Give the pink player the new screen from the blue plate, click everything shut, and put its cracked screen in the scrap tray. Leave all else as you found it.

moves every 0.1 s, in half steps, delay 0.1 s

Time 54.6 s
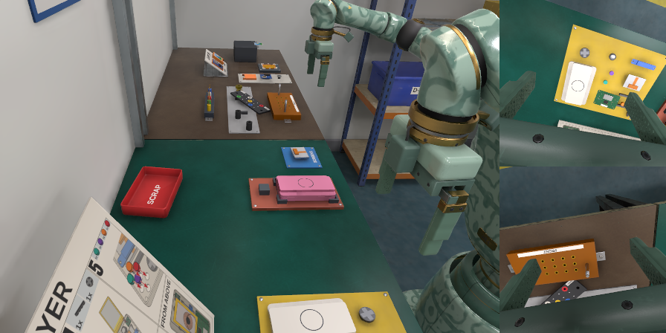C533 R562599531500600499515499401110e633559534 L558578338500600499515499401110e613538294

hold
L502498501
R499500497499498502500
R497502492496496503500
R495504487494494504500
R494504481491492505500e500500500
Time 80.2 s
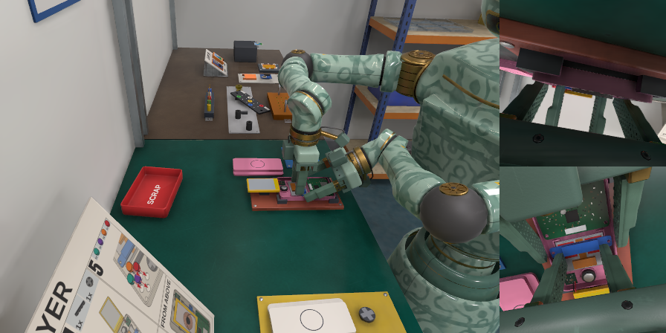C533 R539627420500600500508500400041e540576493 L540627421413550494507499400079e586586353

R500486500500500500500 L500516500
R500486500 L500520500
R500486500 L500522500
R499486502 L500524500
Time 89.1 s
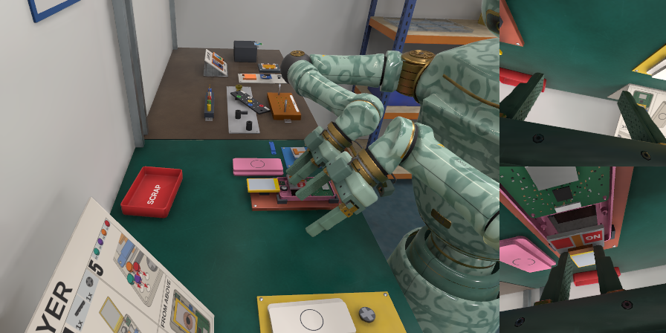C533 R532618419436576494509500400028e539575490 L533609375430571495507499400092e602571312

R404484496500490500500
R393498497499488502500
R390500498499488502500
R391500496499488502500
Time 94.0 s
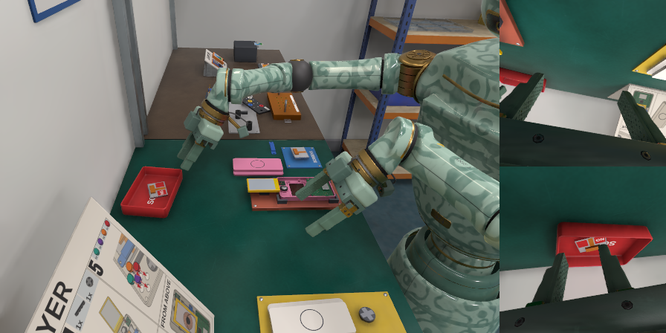C533 R474617428452586483532499405038e542580496 L533609375430571495507499400092e602570312

R610502558506508474500
R611502556506506474500
R609502555505506476500
R609502555505506476500
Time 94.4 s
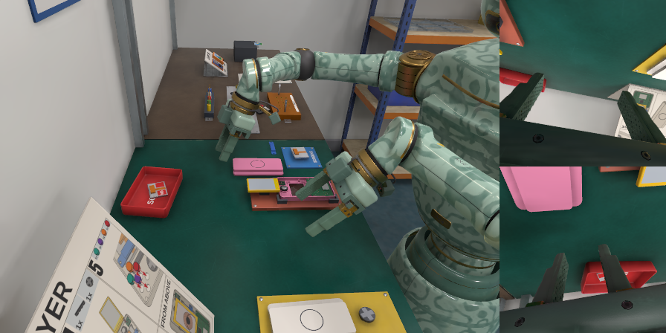C533 R493617438465593488527498404038e545578507 L533609375430571495507499400092e602570312

R609502555508508475500
R609502555508508475500
R609502555506506474500
R609502555506506474500
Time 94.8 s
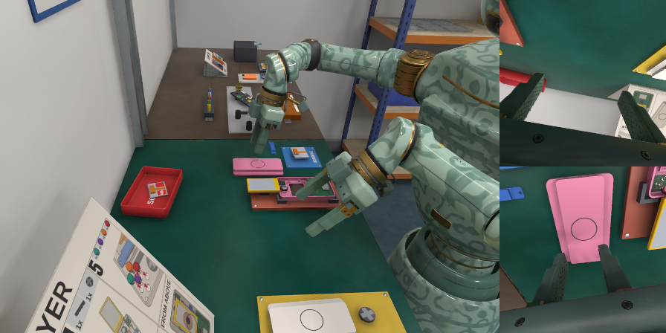C533 R516617450480598494521498402038e552574520 L533609375430571495507499400092e602570312

R609502555508508475500
R602504552507506477500
R588510543505506480500
R558520528503504486500
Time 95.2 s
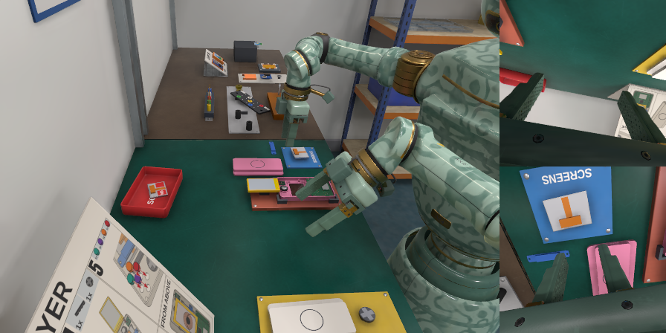C533 R537618462495600499517499401038e561571530 L533609375430571495507499400092e602570312

R529528514
R509520504502500496500
R504508502
hold
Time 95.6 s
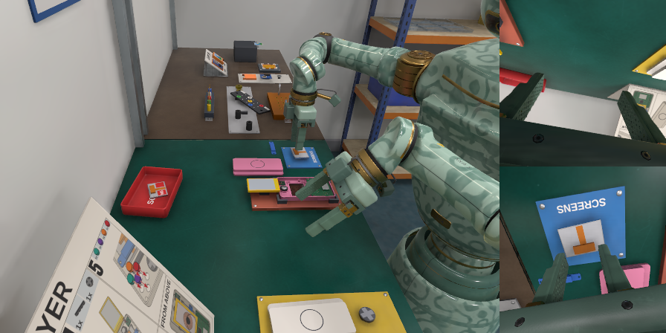C533 R542623464500600500515500401038e565572534 L533609375430571495507499400092e602570312

hold
R501510498
R502522496
R504524497
R503518499
